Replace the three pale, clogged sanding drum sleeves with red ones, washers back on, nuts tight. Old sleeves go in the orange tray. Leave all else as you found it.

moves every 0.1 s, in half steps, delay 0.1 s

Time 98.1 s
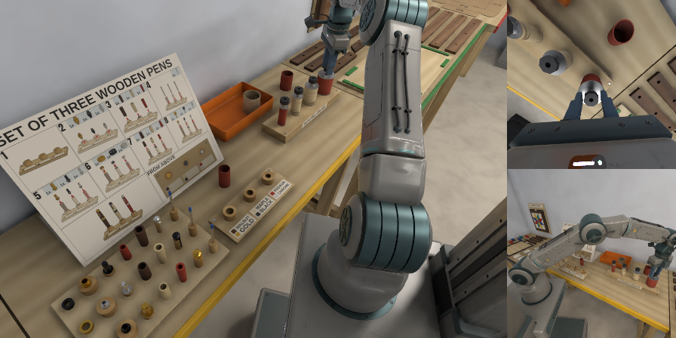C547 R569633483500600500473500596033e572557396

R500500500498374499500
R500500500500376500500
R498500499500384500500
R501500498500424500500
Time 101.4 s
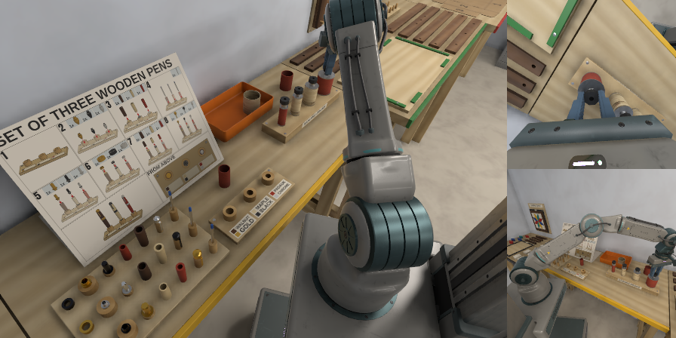C547 R569633483500600499494499400025e554559398

R499498502502626501500
R499498502502626501500
R500496500502626501500
R500496500502626501500
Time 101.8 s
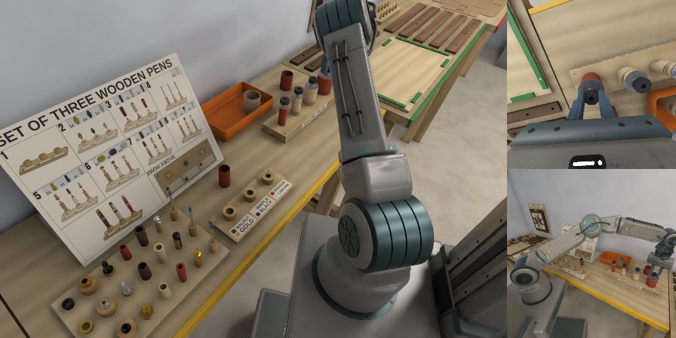C547 R570633483500600499418499443025e550561398

R497496501500616500500
R497496501500576500500
R497496501500530500510
R497496501500504500508
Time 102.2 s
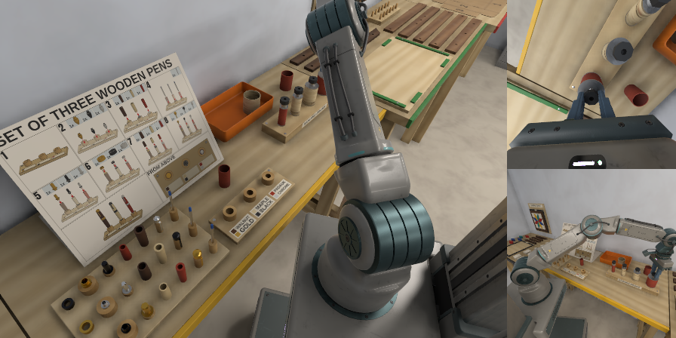C547 R570633483500600500400500506025e547563399

hold
R499500497500500500500
R501502498500492500500
R501500498500452500500
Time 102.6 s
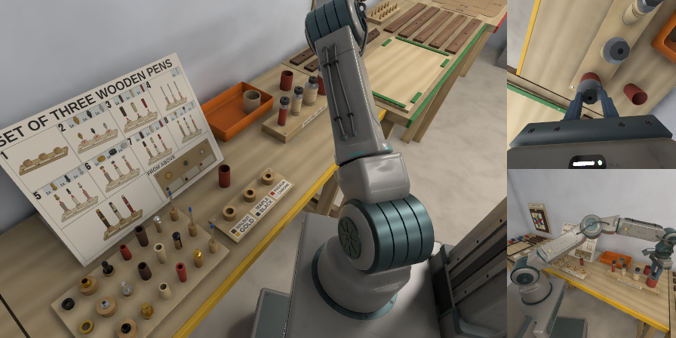C547 R569633483500600500400500506033e547563399

R504500500500408500500
R503500499501384498500
R500500500501378498500
R498500499500376500500
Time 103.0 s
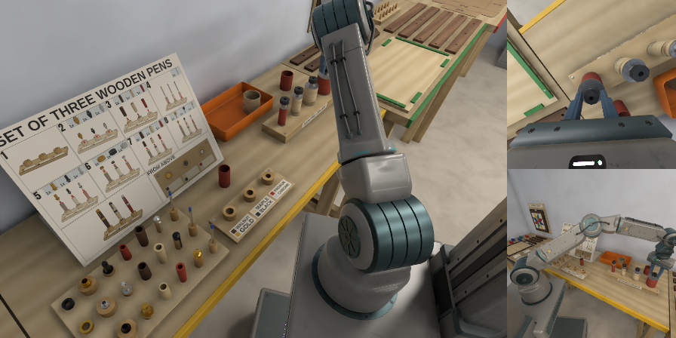C547 R570633483500600500416500445033e549561398

R500500500500378500500
R503500499500378500500
R498500499499378497500
R500498500499378497500
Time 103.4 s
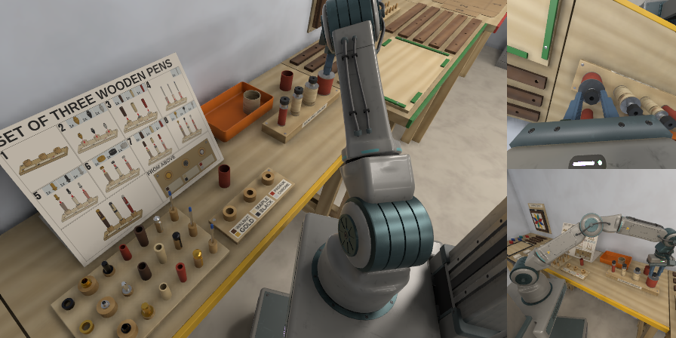C547 R570633483500600500489500401033e553559398

R500498500500378500500
R502498501500378500500
R500500500500378500500
R498502499498378499500
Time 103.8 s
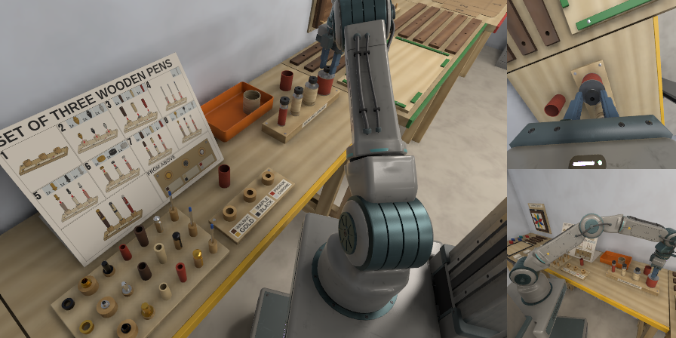C547 R570633483500600500569500427033e557558397

R498500499498376499500
R500500500501376498500
R500500500500378500500
R501500498500378500500
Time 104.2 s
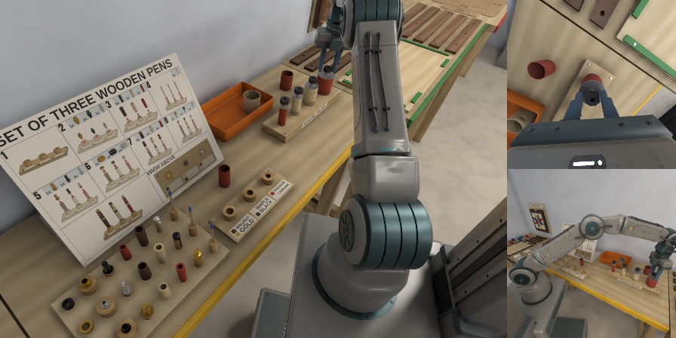C547 R569633483500600500600500507033e561557397

R500500500500386500500
R498500499501426498500
R500498500501472498467
R500500500500496500500
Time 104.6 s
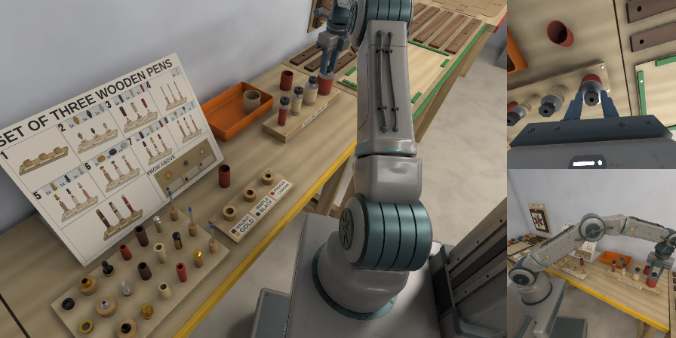C547 R569633483500600500575500566033e565556397

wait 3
R501500498
hold
hold
R501500498499548502500
R501500498499596502500
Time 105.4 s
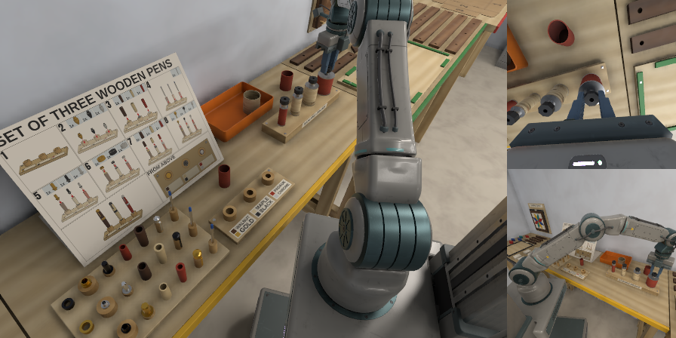C547 R569633483500600500577500564025e565556397

R501500498499620502500
R501500498499622502500
R499500497501622503500
R498500499501622503500
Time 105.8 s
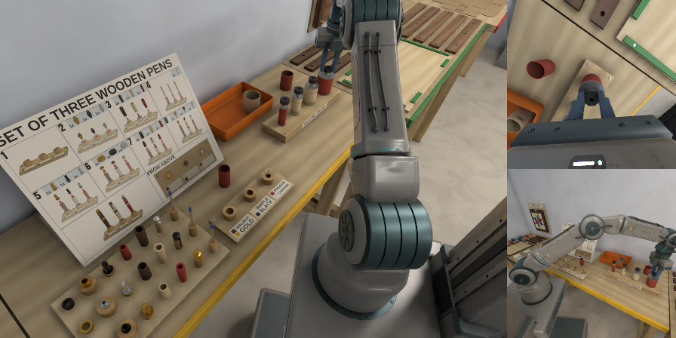C547 R570633483501600500599499487025e561557397

R498500499501622503500
R497500498501622503500
R496500500501620503500
R496500500501620503500
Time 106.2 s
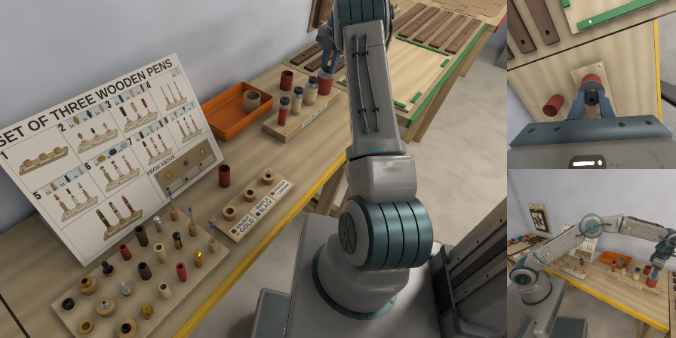C547 R570633483501600500554499416025e557558397

R495500501502620501500
R495500501502622501500
R493500503502622501500
R493500503502616501500
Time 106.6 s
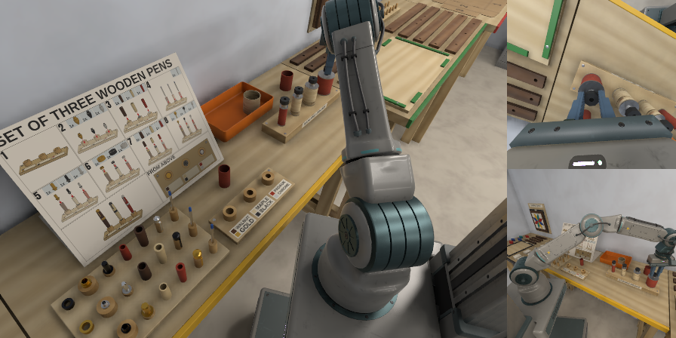C547 R570633483501600499473499404025e553560398

R496500502502578501500
R500500500502534501500
hold
R504500498
